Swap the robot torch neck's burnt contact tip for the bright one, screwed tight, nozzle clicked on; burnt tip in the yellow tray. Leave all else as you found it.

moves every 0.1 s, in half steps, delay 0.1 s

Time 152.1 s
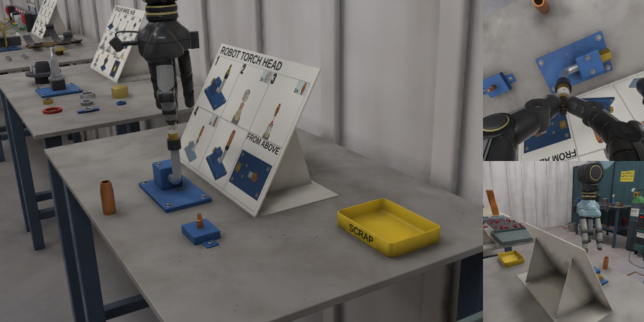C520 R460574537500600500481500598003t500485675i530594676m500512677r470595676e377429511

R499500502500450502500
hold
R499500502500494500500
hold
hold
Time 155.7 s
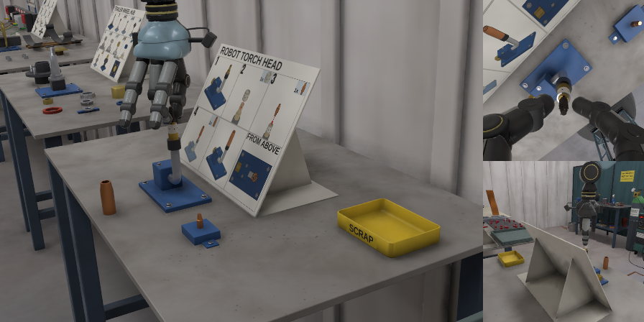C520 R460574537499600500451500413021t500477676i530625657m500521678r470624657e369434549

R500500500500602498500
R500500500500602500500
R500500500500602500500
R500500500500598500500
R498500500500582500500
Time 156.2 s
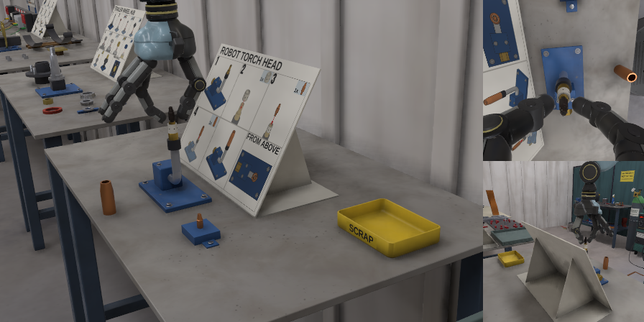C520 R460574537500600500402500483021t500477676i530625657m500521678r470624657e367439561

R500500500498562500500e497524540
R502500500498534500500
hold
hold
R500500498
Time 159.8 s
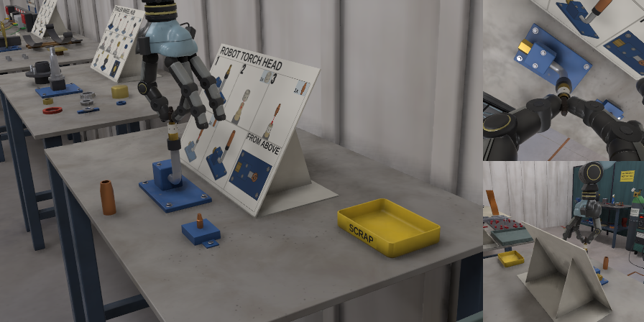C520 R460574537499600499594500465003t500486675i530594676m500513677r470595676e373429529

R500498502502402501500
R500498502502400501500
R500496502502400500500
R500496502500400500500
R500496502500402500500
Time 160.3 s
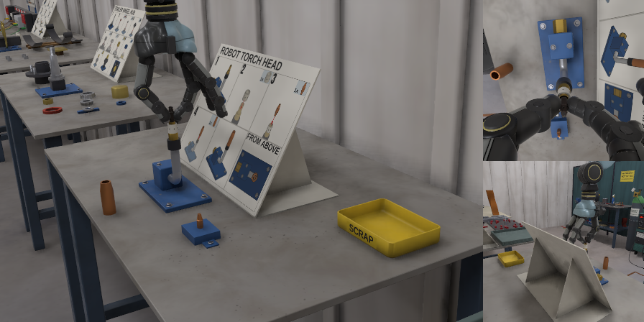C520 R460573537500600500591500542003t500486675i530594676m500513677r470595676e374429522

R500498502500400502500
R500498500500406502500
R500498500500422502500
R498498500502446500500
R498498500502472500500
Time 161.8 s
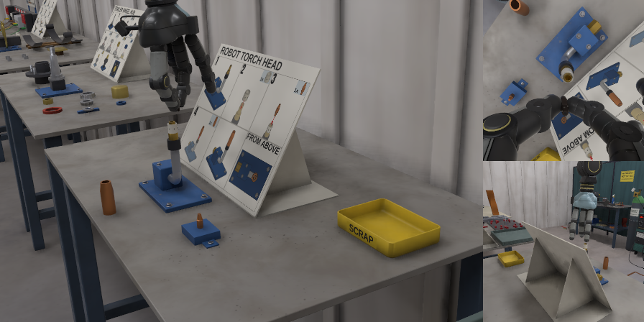C520 R465566532508600504543493590003t500486675i530594676m500513678r470595676e371426511

R582526419536596477500
R584530421539590481500
R590532428539580483500
R591534434540572485500e556538432
R596536443538562487500
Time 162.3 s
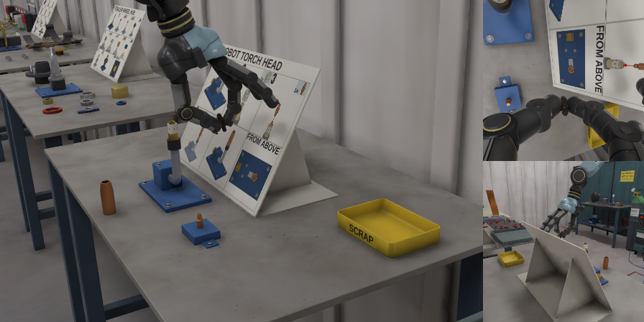C520 R490574511536592518590461520003t500486675i530594676m500513678r470595676e382432498

R599538450537556489500
R603540456537550491500
R603540458537546493500
R603540458537544493500
R605540459537542493500
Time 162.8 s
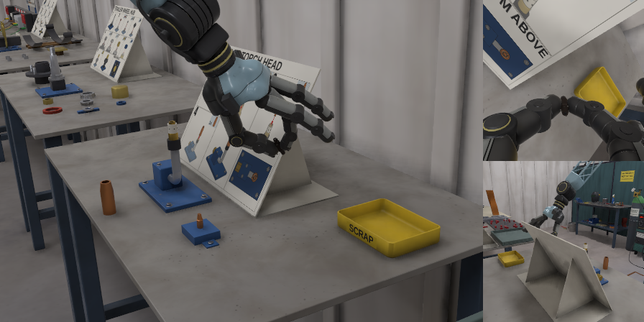C520 R512582501550583525586458470003t500486675i530594676m500513678r470595676e395444483

R604540460539542493500
R604540460540540495500
R604538460542538494500
R601536464540536495500e546600432
R585532466536532496500
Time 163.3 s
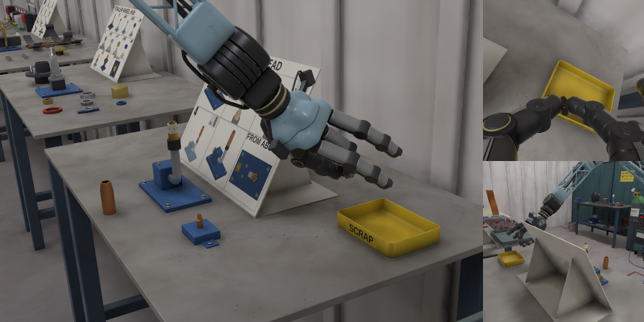C520 R538591491561572531567473431003t500486675i530594676m500513678r470595676e409465465

R564524475528524498500
R538514485516514496500
R515506492507506496500
hold
hold
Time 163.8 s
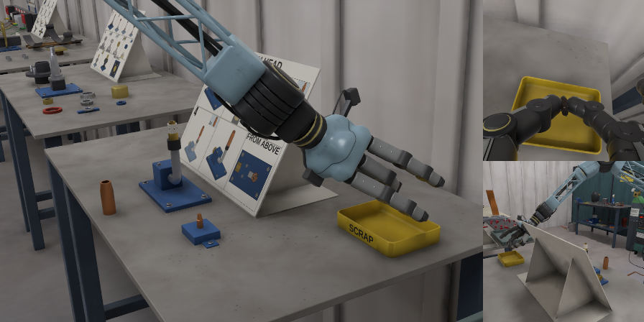C520 R552596486568565534554487417003t500486675i530594676m500513678r470595676e415479457

hold
R509526504
R516550507
R516566509
R513556505
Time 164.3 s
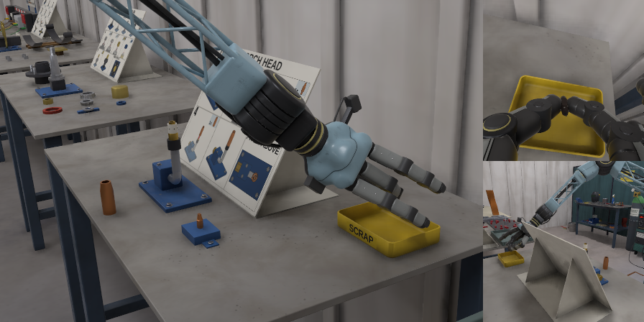C520 R554603487568565534554487417003t500486675i530594676m500513678r470595676e418487456

R504546501
R502540501
R500526502
hold
hold
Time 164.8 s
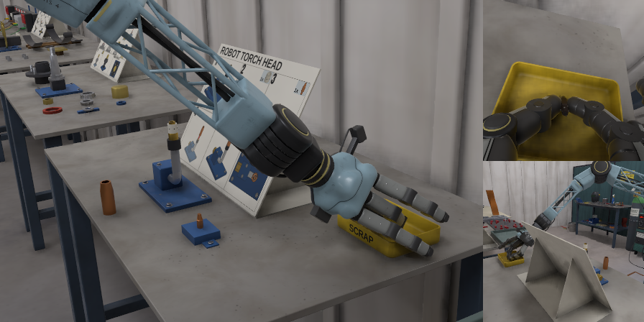C520 R556613487569564534554487417003t500486675i530594676m500513678r470595676e420494452

hold
hold
Rt500515493m500475488
R500500500t500499500m500499500
R500500500500498500500m500501500
hold
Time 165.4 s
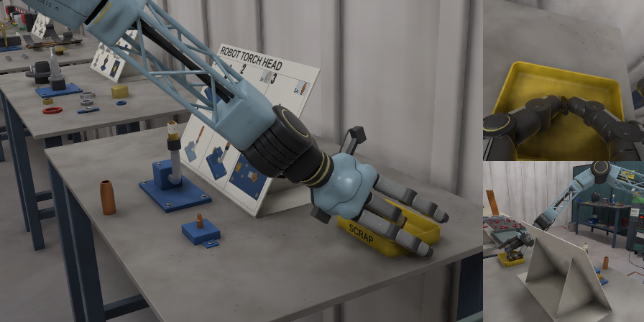C520 R556613487568564534554487417007t500484676i530594676m500515679r470595676e420494452

Rt500500499
R500494500500498500500t500499499m500500499
R495474497t500495500i500502499m500503499r500502499
R485450495498498500500t500491500i500514493m500508499r500515492
R460436497493498506500i500520489m500507500r500517491
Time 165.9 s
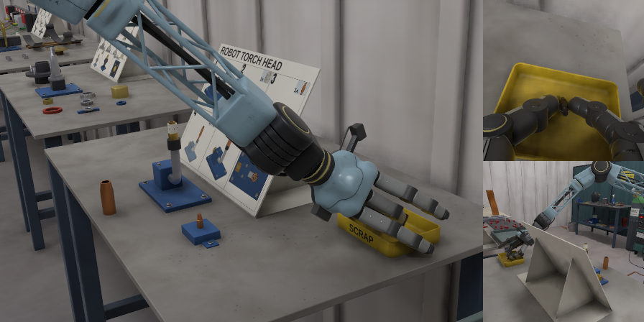C520 R554608487568564535555487418015t500480675i530599674m500519677r470599674e419490454

R436438500489498513500t500495501m500504501r500516490
R416456509482494519500i500515490r500515489
R400478511477492524500i500512491r500513491
R392492511474490529500
R390492513474490531500r500505496
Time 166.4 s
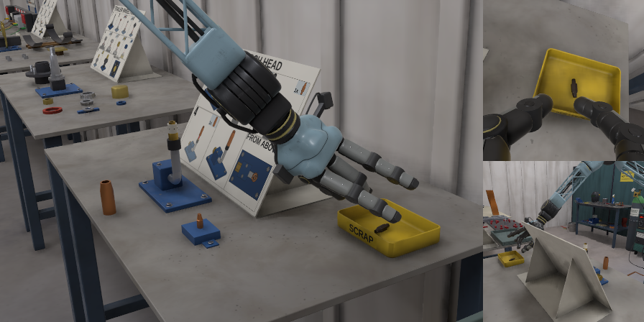C520 R533600488556578527561483423025t500475676i530623659m500523678r470622659e412465473

R390492513474490531500i500502498
R390492511476490530500
R390494511476490530500
R390494513477490532500i500503498
R391494515475488533500
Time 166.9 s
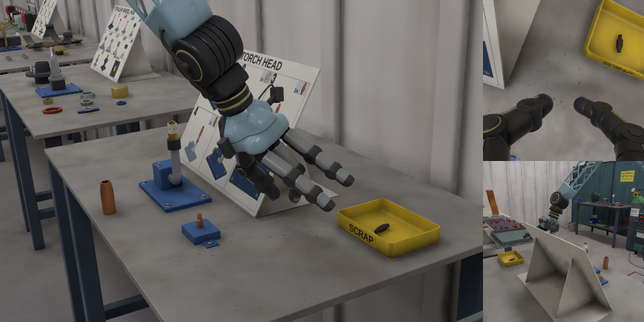C520 R505598491534593514571485431024t500475676i530623658m500523678r470624657e404451500

R393496515477488532500i500502498
R394496512479488532500i500501499
R398496511481490531500
R414498512482492527500
R436500509487494522500
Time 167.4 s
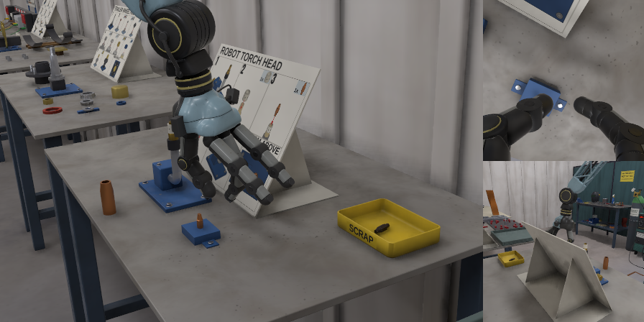C520 R481597493512599502579491440024t500475676i530625657m500523678r470624657e398446517

R464500504491496514500
hold
R498500500
R500500502500498502500
R500500500
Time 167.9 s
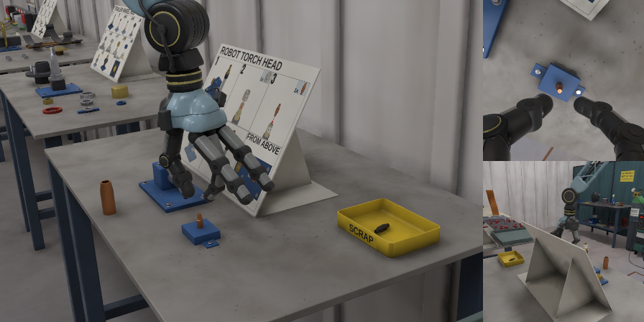C520 R475597494504600497581495442024t500475676i530625657m500523678r470624657e397445524

hold
hold
R496524501500496500500
R494548501500492500500
R494556501
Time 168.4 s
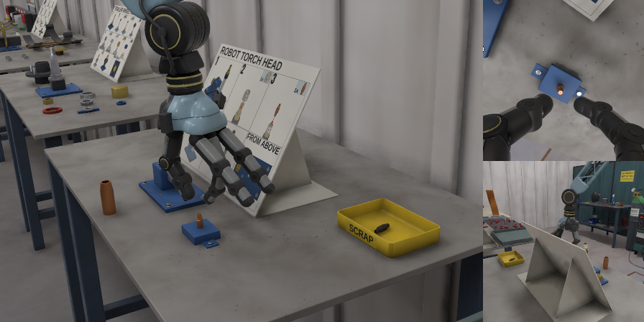C520 R474602494504600497583495444024t500475676i530625657m500523678r470624657e399447523

R498544500500496498500
R498534500500498498500e519518504
R498532500
R502520500
R500508500
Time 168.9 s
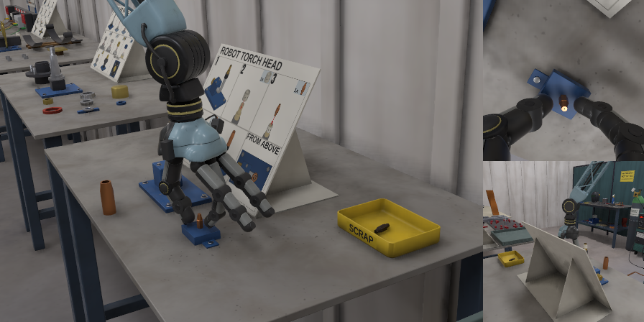C520 R474610494504600497584495446024t500475676i530625657m500523678r470624657e404451523

hold
hold
Rt500503500m500496500
Rt500505500m500494500
hold
Rt500505500m500494500
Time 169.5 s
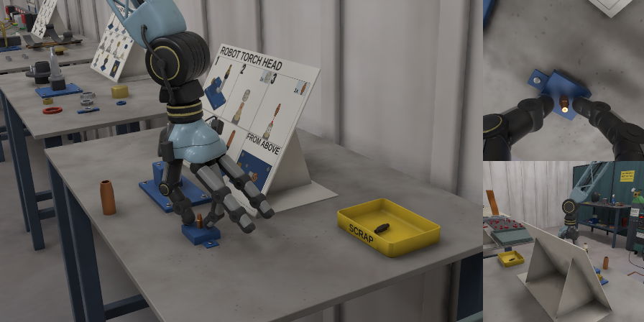C520 R474610494504600497584495446017t500478676i530625657m500519678r470624657e404452523

Rt500504500m500494500
Rt500504500m500494500
Rt500504500m500494499
Rt500504498i500499501m500491496r500499500
Rt500515493i500494505m500474486r500494505
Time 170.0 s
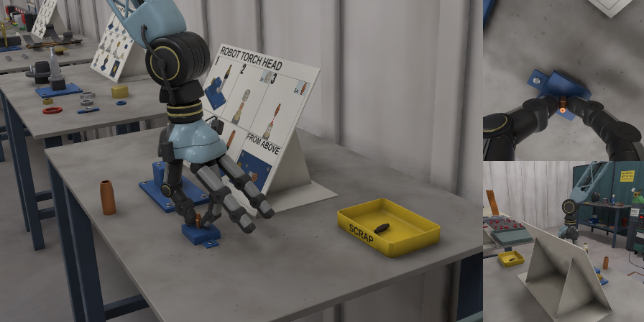C520 R474610494504600497584495446008t500482676i530625657m500513679r470624657e404452523

Rt500526487i500493506m500460475r500493506
R500486500500498500500t500529485i500492506m500456471r500492506
R500460502500494500500i500492506r500492506
R497430507499474502500i500492506r500492506
R494408518497440505500i500492505r500492505
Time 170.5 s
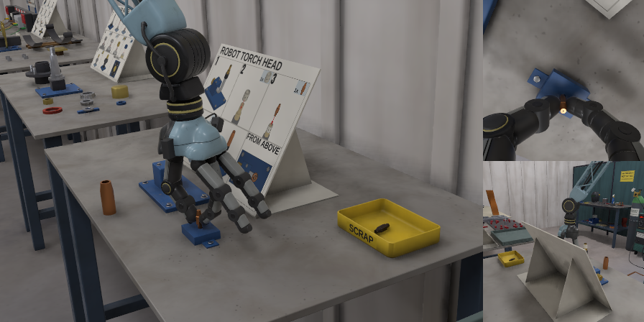C520 R474606494504600497586495449003t500485674i530614665m500512677r470614665e400448523

R494398526497412505500i500492505r500492505
R492396528497398507500i500492505r500492505
R490402529498392509500i500492505r500492505
R491414533498390509500i500492504r500491504
R490428535498392509500i500493503r500494503
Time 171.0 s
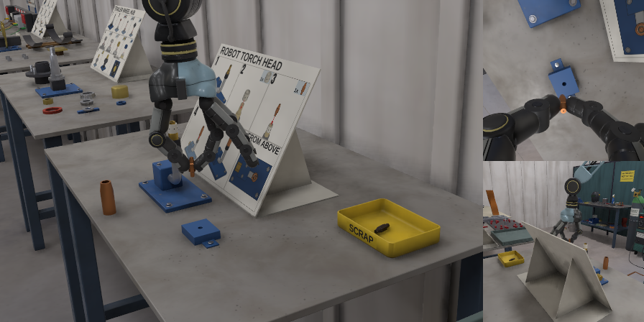C520 R472584500502600497599498517003t500485674i530603672m500512677r470603673e387436517

R488444538500392508500i500494503r500495502
R487456540500392508500
R487466542502392508500
R488472544502392508500
R486480544502392508500e491494488
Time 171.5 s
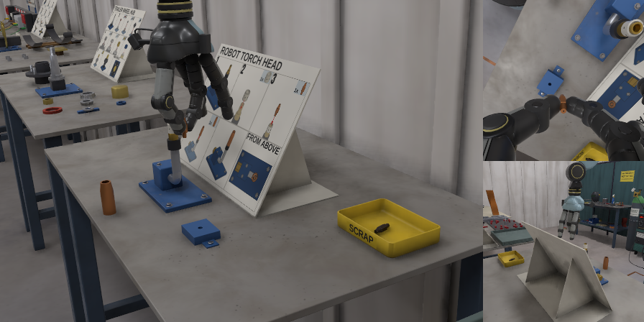C520 R468569511499600497535503594003t500485674i530595676m500512677r470595676e378429509

R486486544504392507500e493498489
R486488546506392507500
R486492546506392507500
R487496548506392507500
R485500549506392507500
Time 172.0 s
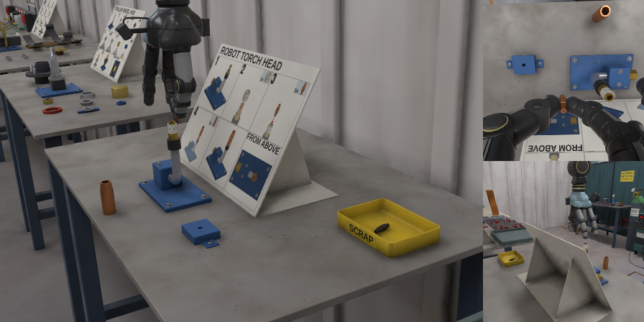C520 R465566522495600498444499583003t500485674i530595676m500512677r470595676e377429505

R484500547508392506500
R484500547508394506500
R486500546508398506500
R487502542508410506500
R489502533507428504500
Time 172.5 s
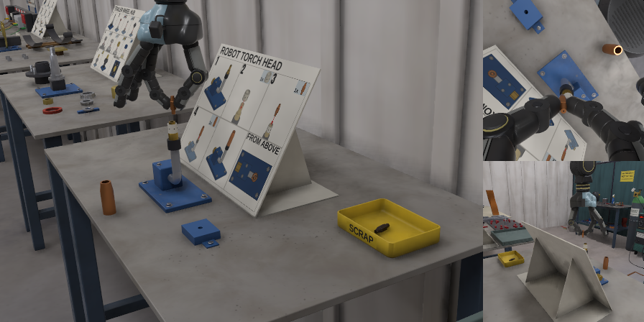C520 R462566533492600497401493514003t500485674i530595676m500512677r470595676e379430502

R494500520507454503500
R496498509504478501500
hold
R500500500
hold
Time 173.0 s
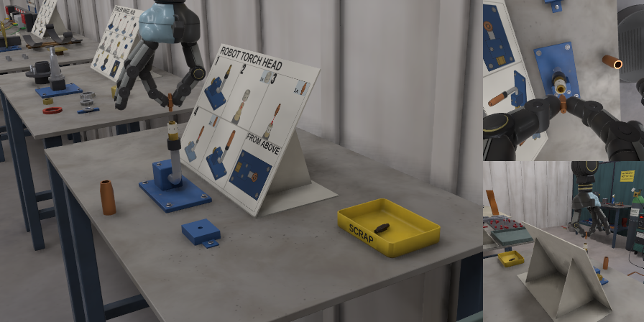C520 R460566537491600498403491477003t500485674i530595676m500512677r470595676e380431500

R500502500
R498512499499500496500e503502493
R498524499501500494500e505504485
R498526499501500494500e509506486
R500522498
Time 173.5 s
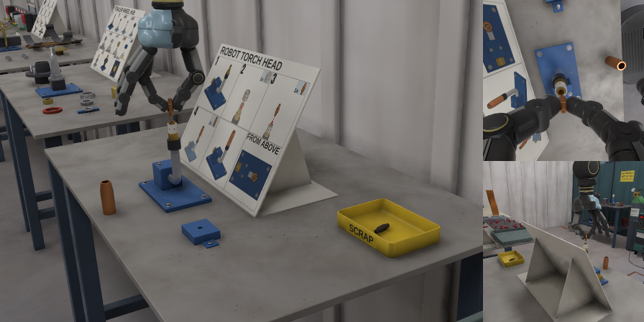C520 R460569537493600498403493477003t500485674i530595676m500512677r470595676e380431498

R500518500
R500516500
hold
R500502500
hold
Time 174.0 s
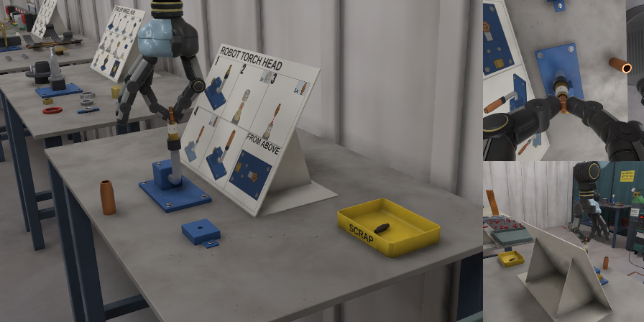C520 R460572537494600498403494477003t500485674i530595676m500512677r470595676e382432497

hold
R500502500500522500500
R500502498500548498500
R500502498500574498500
R500502498500592498500
R500502498499602496500
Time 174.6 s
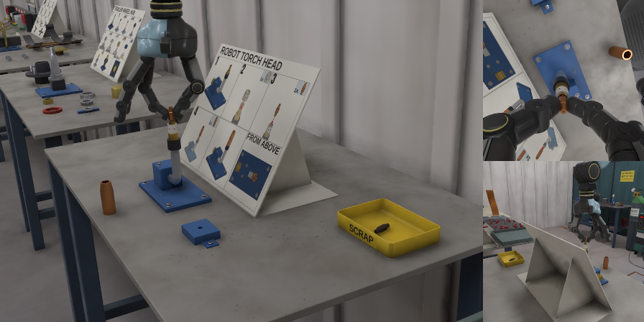C520 R460572537495600500400495505003t500485674i530595676m500512677r470595676e381431500

R500502498499604496500
R500502498497602497500
R500502498498600499500
R500502498498598499500
R498502499498598499500
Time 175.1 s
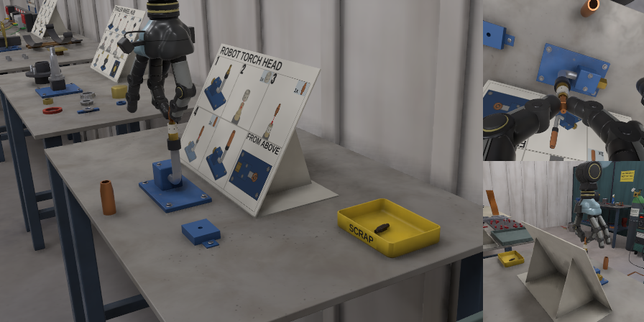C520 R460572537498600502440498580003t500485674i530595676m500512677r470595676e377429507

R498502499496598499500
R500502500496598499500
R498502500496598501500
R498502499498598500500
R498502499498600500500
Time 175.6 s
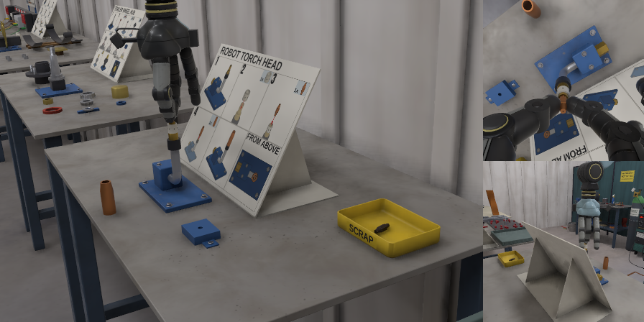C520 R460573537499600500528500596003t500485674i530595676m500512677r470595676e375428517

R498500499498600500500
R498502500498600500500
R498502500498602500500
R498502500500602500500
R498502500500602500500
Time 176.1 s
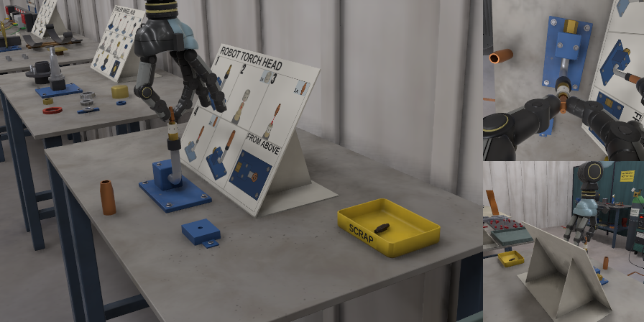C520 R460573537500600500592500540003t500485674i530595676m500512677r470595676e373429525

R498500500500602500500
R498500500498602500500
R498502500498602500500
R498502500500602500500
R500500500500602500500
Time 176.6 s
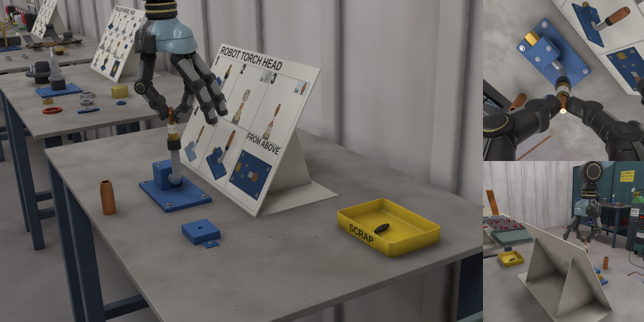C520 R460573537500600500589500454003t500485674i530595676m500512677r470595676e371430534

R500500500500602500500
R500500500500602500500e494512546
R500500500500602500500
R500500500500602500500
R500500500500602500500
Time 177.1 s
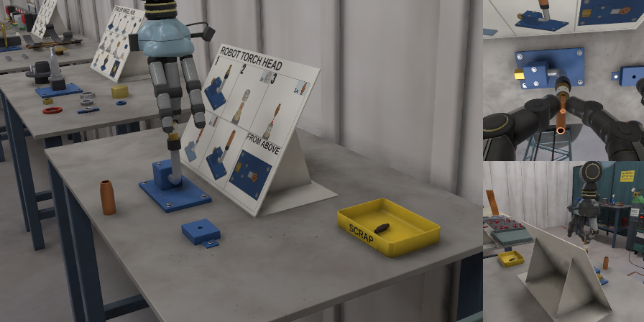C520 R460573537500600500528500404003t500485674i530595676m500512677r470595676e370432542

R500500500500602500500
R500500500500600500500
R502500500500600498500
R502500500500602498500
R502500500500602498500
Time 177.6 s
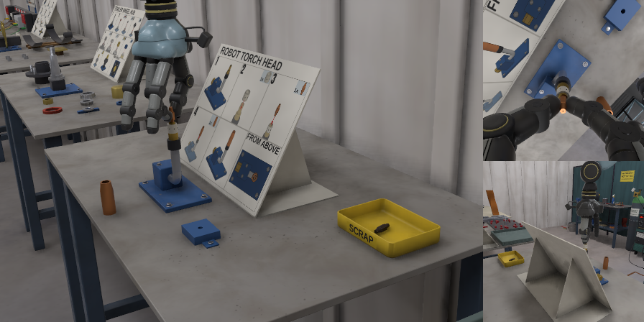C520 R460573537500600500436500423003t500485674i530595676m500512677r470595676e368436556

R502500500500590500500
R502500500500574500500
R501500498500548500500
hold
hold
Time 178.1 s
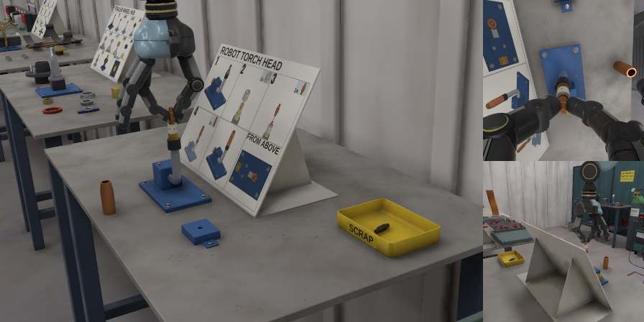C520 R460573537499600500403499477003t500485674i530595676m500512677r470595676e367441564

Rt500526486m500458473
Rt500513495m500478490
Rt500499500m500499500
R501500498500496498500m500501500
hold
R500502500500490500500t500500499
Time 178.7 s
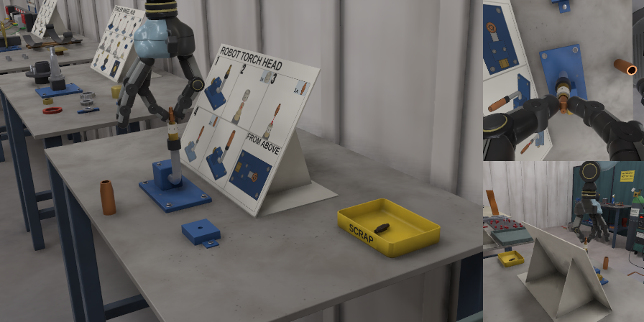C520 R460573537500600500403500476008t500483675i530595676m500515678r470595676e367440563

R500500500500482500500t500499499m500500499
R500500500500464500500t500494500i500504498m500504499r500504498
R500500500500446500500t500492501i500516491m500507500r500515492
R500500500500424502500t500494501i500519489r500520489
R500500500500408502500t500498501i500519488r500519488
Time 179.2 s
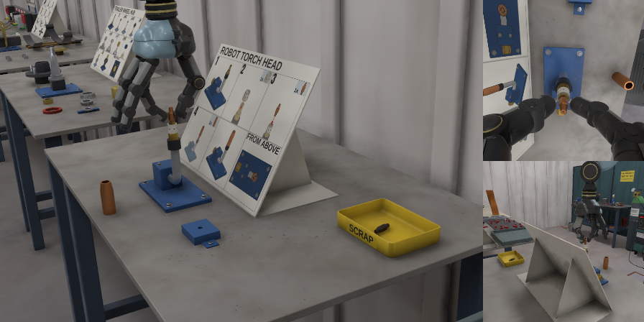C520 R460573537500600500414500449019t500477675i530604672m500519678r470604671e367439560

R500500498500398500500i500514490m500501500r500514489
R500500498500396500500i500510492r500509492
R500500500500398500500i500506495r500506495
R500500500500398502500
R500500500500398502500i500502498r500502499
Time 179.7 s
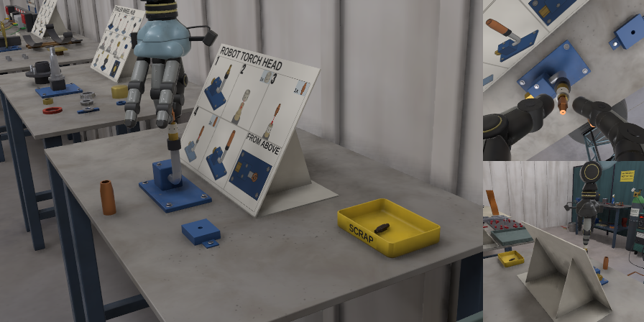C520 R460573537500600499485499401021t500476676i530624658m500521678r470624658e369434548

R500500500500398502500
R500502500502398500500
R500500500502398500500
R500500498500398502500
R498500500500398502500
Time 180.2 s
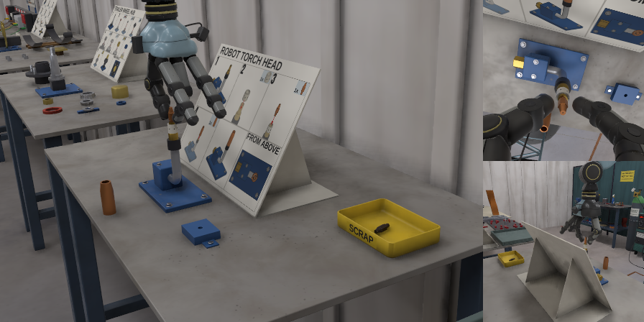C520 R460573537500600499575500433021t500477676i530625657m500521678r470625657e371430536

R498502500500398502500
R500500498502400500500
R500500500500400500500
R500500500500402500500
R500500500500402502500
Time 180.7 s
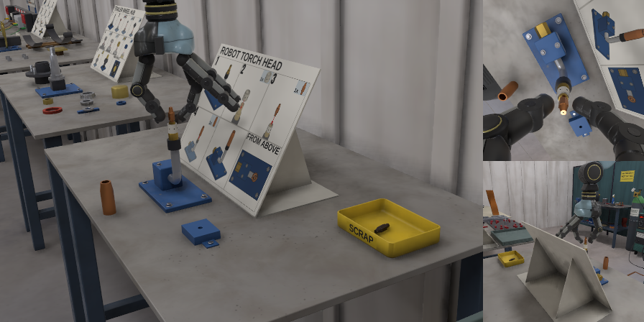C520 R460574537500600499599500516021t500477676i530625657m500521678r470625657e373429527

R500500500500402502500
R500502500500402502500e507500476
R500500500500402500500
R500500500502402500500
R500500498502402500500
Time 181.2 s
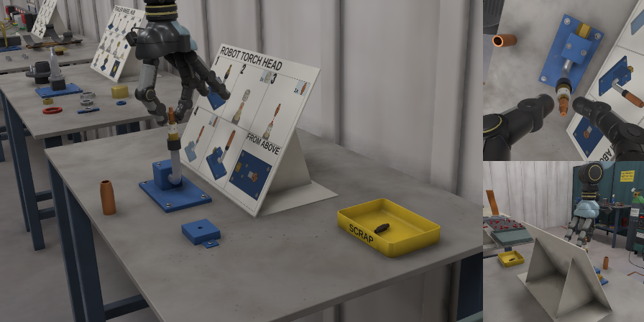C520 R460574537500600499559501580021t500477676i530625657m500521678r470625657e374429521

R500502498500404502500
R500500502500404502500
R500500502500402500500
R500500500500402500500
R500500500500402500500
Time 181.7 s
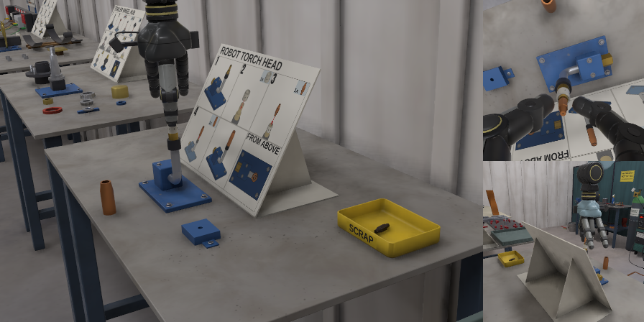C520 R460574537500600500478500598021t500477676i530625657m500521678r470625657e376429513

R500502500500402502500
R500502500500402502500
R500502500502400500500
R500500500502398500500
R500500498500398500500
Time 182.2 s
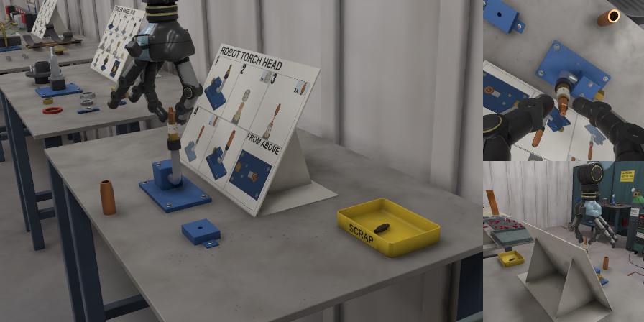C520 R460574537500600500407500538021t500477676i530625657m500521678r470625657e379430503

R500500500500404500500
R500502500500420500500
R500500500500440500500
R500500500500468500500
hold
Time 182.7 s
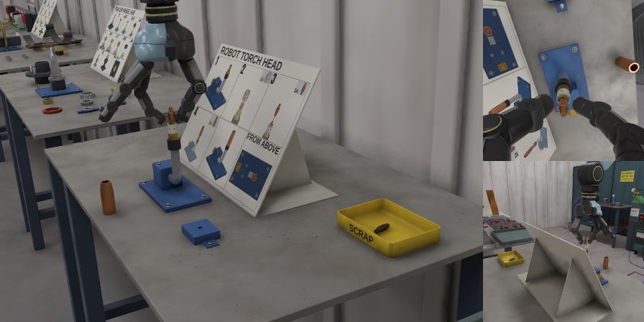C520 R460574537500600499403500478021t500477676i530625657m500521678r470625657e381431497

hold
hold
Rt500504500m500496500
Rm500495500
Rt500504500
Rt500504500m500495500
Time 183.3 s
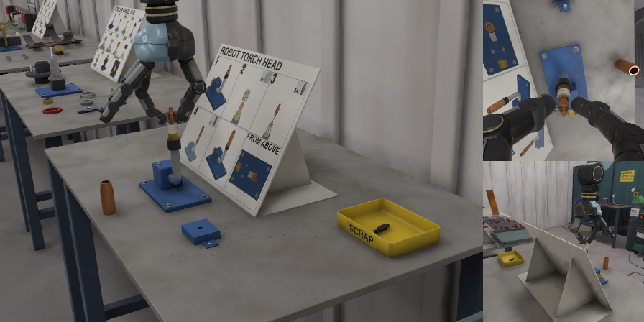C520 R460574537500600499403500477015t500479676i530625657m500518678r470625657e381432496

Rt500504500m500495500
Rt500504500m500495500
Rt500504500m500501500
Rt500506497i500498502m500488495r500499501
Rt500517492i500493506m500471485r500496503
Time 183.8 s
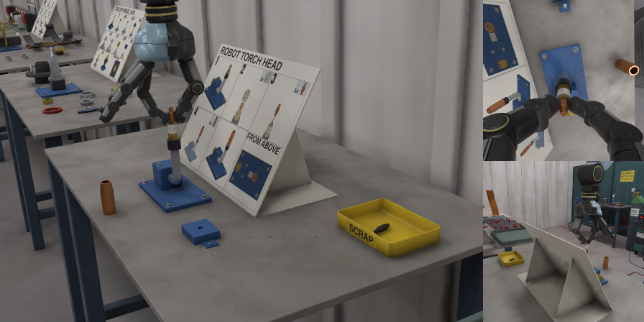C520 R460574537500600499403500477008t500484676i530625657m500515678r470625657e381431496

Rt500527485i500493506m500457473r500492506
R500500500500516500500t500528484i500492506m500456471r500493506
R500498500500538500500i500492506r500492506
R500498500500566500500t500528485i500492506r500492506
R500498500500586500500i500492505r500492506
